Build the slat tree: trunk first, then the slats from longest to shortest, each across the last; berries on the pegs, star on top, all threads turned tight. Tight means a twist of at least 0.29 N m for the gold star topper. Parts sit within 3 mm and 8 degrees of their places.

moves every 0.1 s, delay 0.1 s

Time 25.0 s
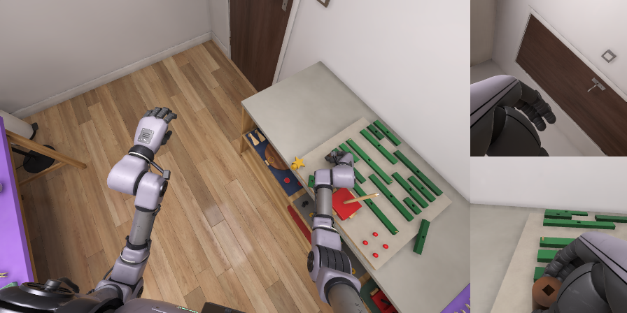C569 R614702325484585550595500531031t515523624i522567625m505570625r489540559l473538554e562643223 L446633329509572568470567432042t515482624i523424625m505425625r487424622l466424609e421649208 E513569

hold
hold
R500489493500504500500r500502499l500501498
R501477486500509500500
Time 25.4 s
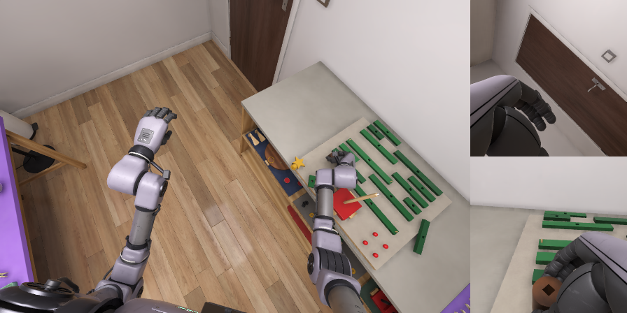C569 R614700324484585550595500530031t515523624i522567625m505570625r488541557l473539553e562644221 L446633329509572568470568433042t515482624i523424625m505425625r487424622l466424609e421649208 E513569

R502466478500514500500
R502457473499517499500t501514497i500494498m500492497l500501499
R502454471499518499500t501515497i499493498m500491497
R502452470499519500500t501517496i499492498m500490497
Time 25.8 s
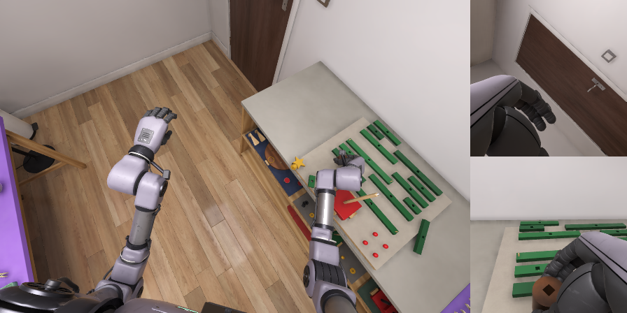C569 R615684315495585552600499510031t515523624i522567625m505570625r488542556l472540551e559647214 L446633329509572568470567432042t515482624i523424625m505425625r487424622l466424609e421649208 E513569

R502452470499520500500
R502453472499519500500
R502454472499519500500
R503454471499519499500
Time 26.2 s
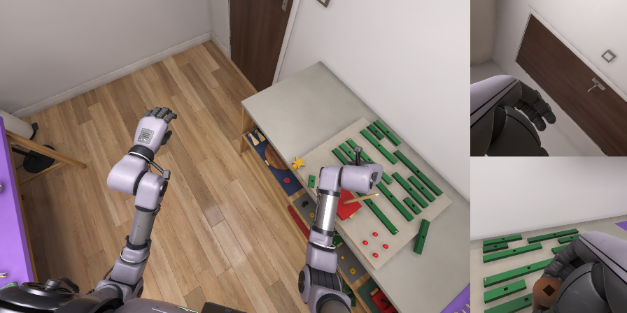C569 R616664302510586551598500482031t515523624i522567625m505569625r488542556l472540550e555648210 L446633329509572568470567433042t515482624i523424625m505425625r487424622l466424609e421649208 E513569

R503454471499519499500
R503458470499518500500
R504472463499514500500
R505489457499510500500
